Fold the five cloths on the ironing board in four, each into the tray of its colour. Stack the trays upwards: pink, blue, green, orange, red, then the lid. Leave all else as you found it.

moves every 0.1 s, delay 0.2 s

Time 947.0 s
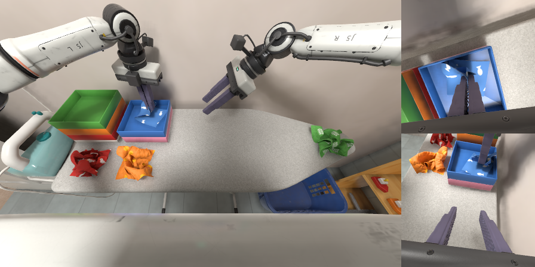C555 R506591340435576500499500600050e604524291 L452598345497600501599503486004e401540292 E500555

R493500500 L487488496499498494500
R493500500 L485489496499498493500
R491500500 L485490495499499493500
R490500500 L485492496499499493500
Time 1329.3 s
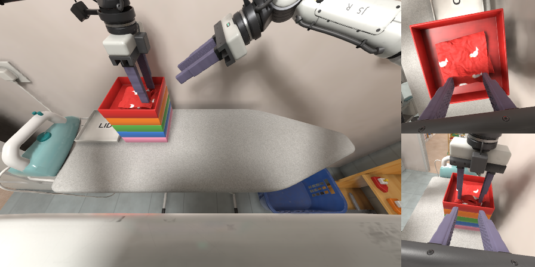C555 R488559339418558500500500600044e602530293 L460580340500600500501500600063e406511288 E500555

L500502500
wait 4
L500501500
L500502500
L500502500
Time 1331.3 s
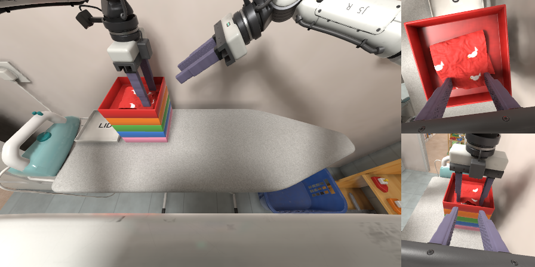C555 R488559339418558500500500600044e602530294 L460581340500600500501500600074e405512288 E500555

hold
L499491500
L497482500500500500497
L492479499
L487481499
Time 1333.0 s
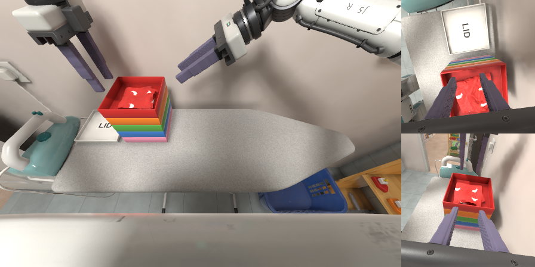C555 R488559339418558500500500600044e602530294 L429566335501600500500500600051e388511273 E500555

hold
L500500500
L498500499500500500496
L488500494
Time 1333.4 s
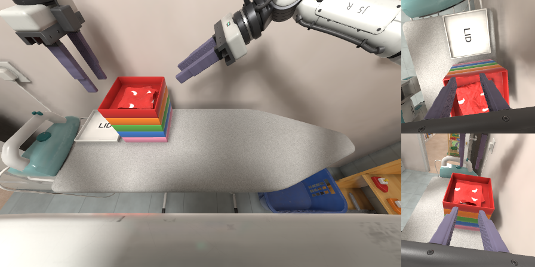C555 R488559339418558500500500600044e602530293 L428566335501600500500500600051e387511272 E500555

L476500489500500499491
L470500486
L469501485499499498496
L470503484499499498500
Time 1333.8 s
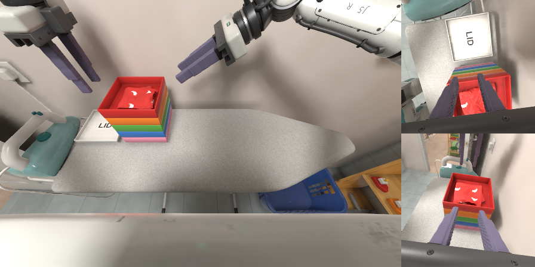C555 R488559339418558500500500600044e602530293 L421566332501600500500500600042e382514267 E500555

L470508482500500498495
L471518481500500498500
L474528482500500497496
L483533487500500497500e488516479
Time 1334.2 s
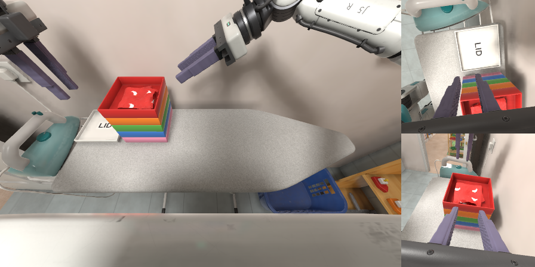C555 R488559339418558500500500600044e602530294 L406570323505600500499500600033e374521256 E500555

L492534491499500498500
L497534495
L499535496500500499500
L500534498
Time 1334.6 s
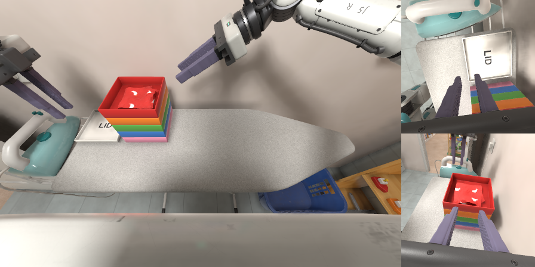C555 R488559339418558500500500600044e602530294 L401583319509600500499500600029e370527249 E500555

L500530499500500499497
L500518499
hold
L500500500
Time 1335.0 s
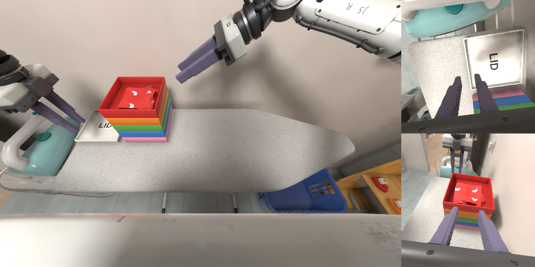C555 R488559339418558500500500600044e602530293 L401597318510599499499501600029e369531248 E500555

hold
hold
hold
L500506500500500501500
L500512501500500502497
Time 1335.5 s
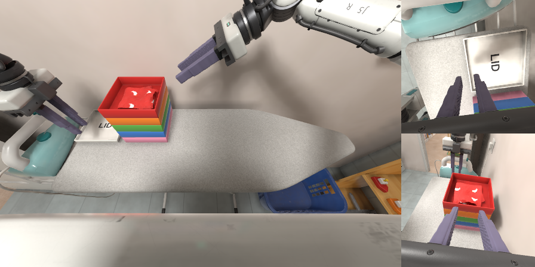C555 R488559339418558500500500600044e602530293 L401597318510599500499500600026e369531247 E500555

L500517500500500503500
L501518501501500503500
L501518500501500503500
L500518500500500503500
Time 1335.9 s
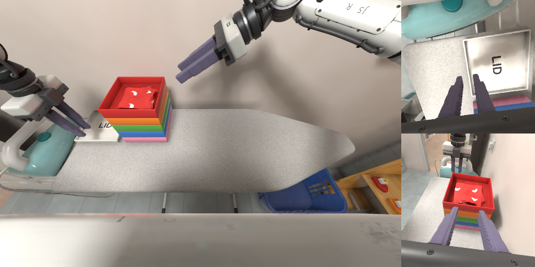C555 R488559339418558500500500600044e602530294 L401605318506600500499500600023e369532249 E500555

L500519500500500502500
L500518501
L500516500500500501500e501499503
L500514500
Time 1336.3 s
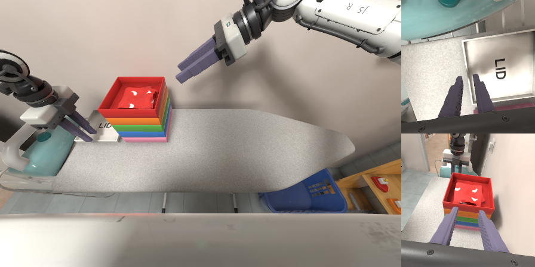C555 R488559339419558500500500600044e602530293 L401613318503600500499500600023e369533250 E500555

L501508500
hold
L500500500
hold
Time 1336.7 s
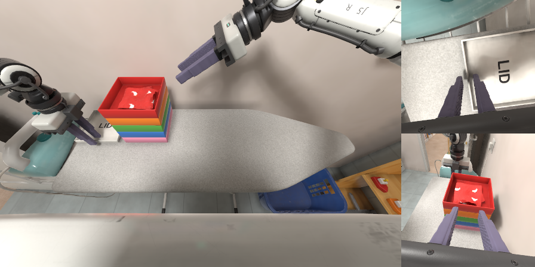C555 R488560339418558500500500600044e602531294 L401616318502600500500500600023e370533251 E500555

hold
L500501500
L500502500
L500503500
L500504500
L500504500500500501500
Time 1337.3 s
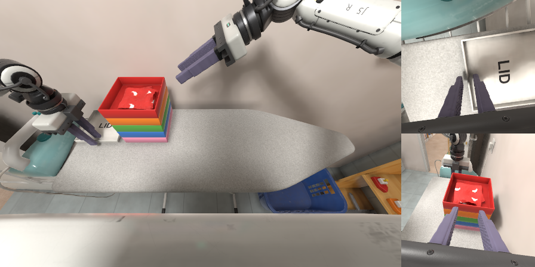C555 R488560339418558500500500600044e602531294 L401617318502600500499500600023e370534251 E500555

L500504500
L500503500
L499503500
L499503500
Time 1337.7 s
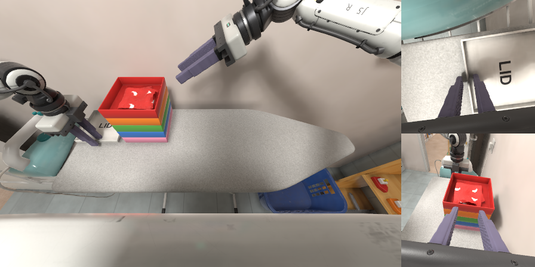C555 R488560339418558500500500600044e602530293 L401618318501600500499500600023e370534252 E500555

L500503500
hold
hold
L500501500500500499496
L501500499
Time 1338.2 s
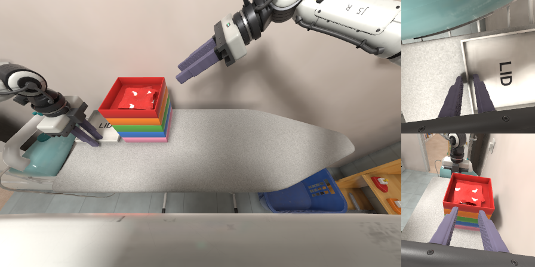C555 R488560339418558500500500600044e602531294 L401619318501600500499500600023e370534252 E500555

hold
L500500500
hold
hold
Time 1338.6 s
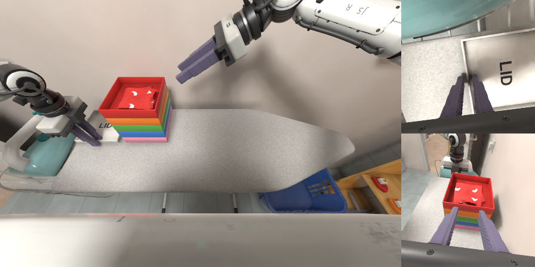C555 R488560339418558500500500600044e602531294 L401619318502600500499500600019e370534251 E500555

hold
hold
L500500500500501500481
hold
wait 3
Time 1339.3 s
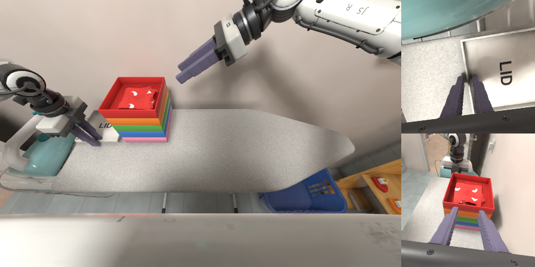C555 R488560339418558500500500600044e602530293 L401619318502600500500500600004e370534251 E500555

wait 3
L500497500
L500493500
L500491501
L500490500500499500500
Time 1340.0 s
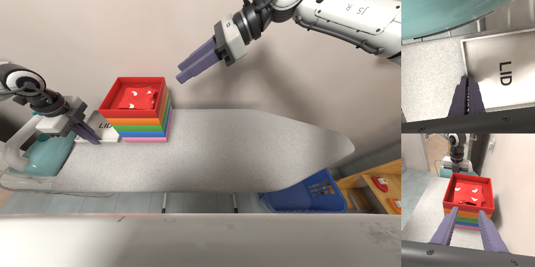C555 R488560339418558500500500600044e602530293 L401618318502600500500500600004e370534251 E500555

L500490500
L501490500
L500491500
L500492500
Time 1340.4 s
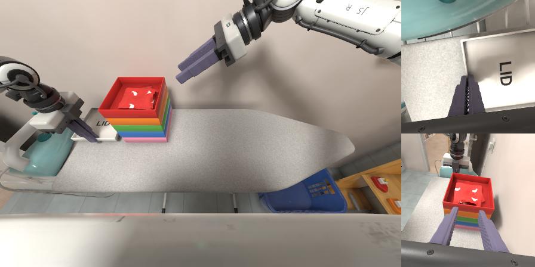C555 R488560339418558500500500600044e602530293 L401613318502600500499500600004e370533251 E500555

L500495500
hold
hold
L500492500
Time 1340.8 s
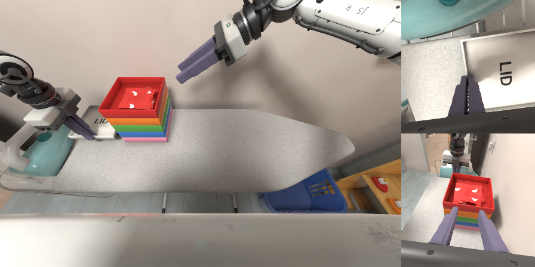C555 R488560339418558500500500600044e602530293 L401611318502600500499500600004e369533250 E500555

L500484500
L500480501
L500480500500500501500
L500479500
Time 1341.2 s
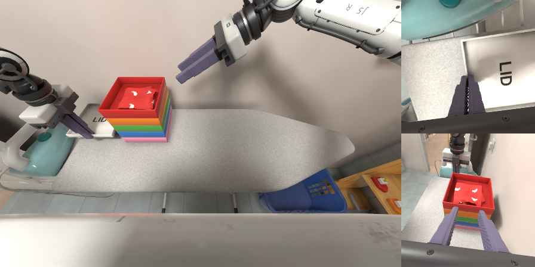C555 R488560339418558500500500600044e602530293 L401607318502600500499500600004e369532250 E500555

L501477501
L500476500
L500476500e501491499
L500475500
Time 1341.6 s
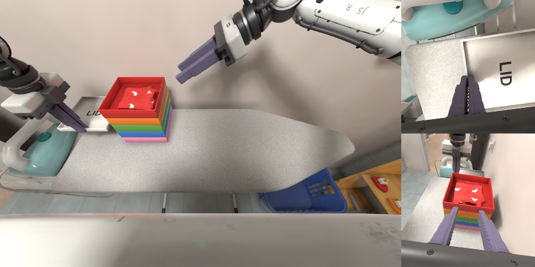C555 R488560339418558500500500600044e602531293 L401596318501600500499500600004e370530250 E500555

L501474500
L501474500
L501474500
L501473501
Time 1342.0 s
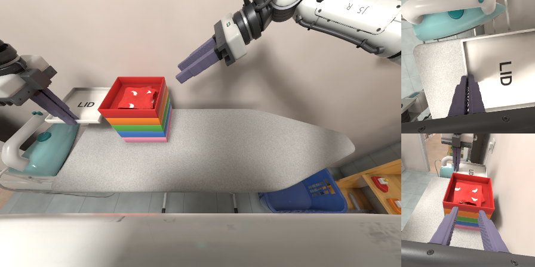C555 R488559339418558500500500600044e602530293 L402586318501600500499500600004e370526250 E500555

L502473501
L505472500
L508472500
L513477500
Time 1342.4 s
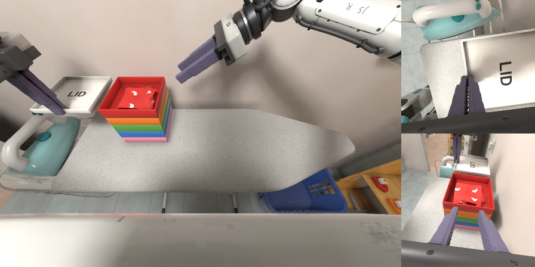C555 R488559339418558500500500600044e602530293 L402574318501600500499500600004e372523252 E500555

L516484501
L522490501e507488508
L526493500e507488508
L529496500e508490510
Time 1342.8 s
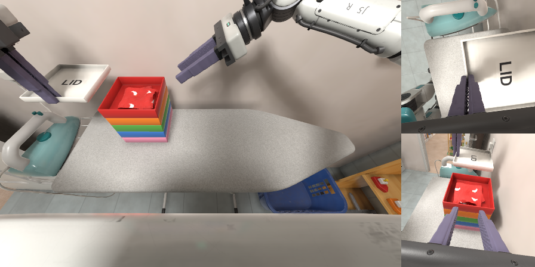C555 R488559339418558500500500600044e602530293 L408565318501600500499500600004e374518256 E500555

L529498500
L528500500
L527500500
L527501500
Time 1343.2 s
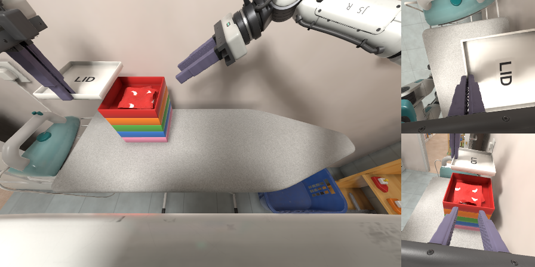C555 R488559339419558500500500600044e602530293 L421563319501600500499500600004e378514260 E500555

L526502501
L525503501
L524502500
L523503500e510492509
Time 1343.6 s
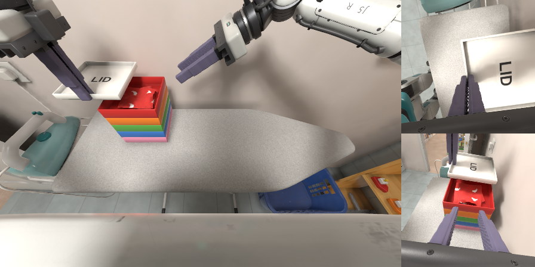C555 R488559339419558500500500600044e602530293 L434564319501600500499500600004e382512266 E500555

L522503500
L521504500
L520506500
L518507500
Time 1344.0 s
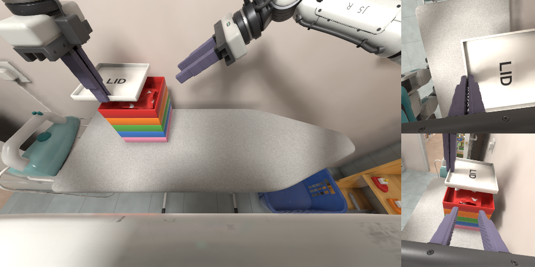C555 R488559339419558500500500600044e602530294 L442566319501600500499500600004e387509270 E500555

L516507500
L510504500
hold
hold
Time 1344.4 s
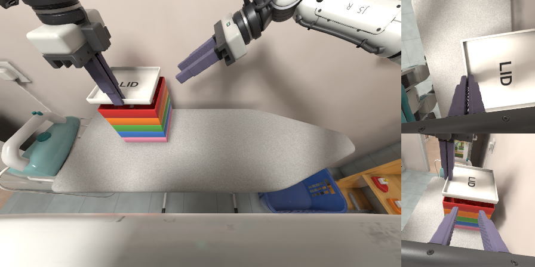C555 R488559339418558500500500600044e602530293 L450569319501600500499500600004e390508274 E500555

L499500500
hold
L500500500
L500501500
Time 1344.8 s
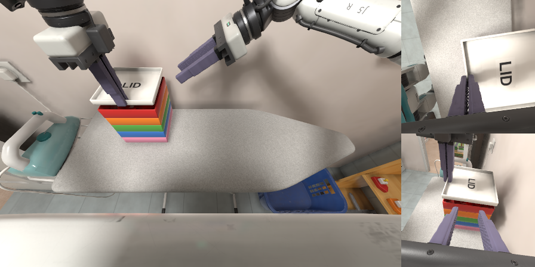C555 R488559339418558500500500600044e602530293 L450569319501600500499500600004e390509274 E500555

L500502500
L500503500
L500503500
L499504500
L499504500
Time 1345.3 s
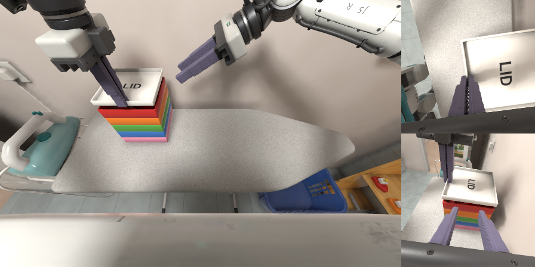C555 R488559339418558500500500600044e602530293 L450570319501600500499500600004e390509274 E500555

L500504500501501500500
L500504500
L500504500
L500504500
